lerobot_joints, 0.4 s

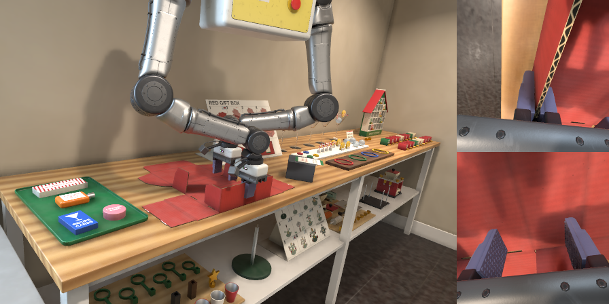R joints -14 12 -65 95 -8 -78 -39, 76 5 904, 0 0 -100, 96 29 0, 73. L joints -13 18 -95 92 -15 -76 26, -102 14 902, 0 -1 -100, 96 29 0, 3. Torso joints 759. Base. Camera -891 542 1281, 84 -47 -26, -46 -88 11
{"right_j1.pos": -14.4, "right_j2.pos": 12.2, "right_j3.pos": -65.5, "right_j4.pos": 95.3, "right_j5.pos": -8.3, "right_j6.pos": -78.4, "right_j7.pos": -39.2, "right_grip.pos": 78, "left_j1.pos": -13.3, "left_j2.pos": 17.9, "left_j3.pos": -95.2, "left_j4.pos": 92.4, "left_j5.pos": -15.4, "left_j6.pos": -76.0, "left_j7.pos": 26.0, "left_grip.pos": 3, "t1.pos": 758.8, "forward.pos": 0.0, "left.pos": 0.0, "turn_left.pos": 0.0}

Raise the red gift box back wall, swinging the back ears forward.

{"right_j1.pos": -12.1, "right_j2.pos": 20.0, "right_j3.pos": -61.3, "right_j4.pos": 101.6, "right_j5.pos": -1.4, "right_j6.pos": -78.5, "right_j7.pos": -43.2, "right_grip.pos": 98, "left_j1.pos": -13.1, "left_j2.pos": 15.9, "left_j3.pos": -94.8, "left_j4.pos": 90.8, "left_j5.pos": -14.5, "left_j6.pos": -76.2, "left_j7.pos": 25.1, "left_grip.pos": 0, "t1.pos": 759.0, "forward.pos": 0.1, "left.pos": 0.0, "turn_left.pos": 0.0}
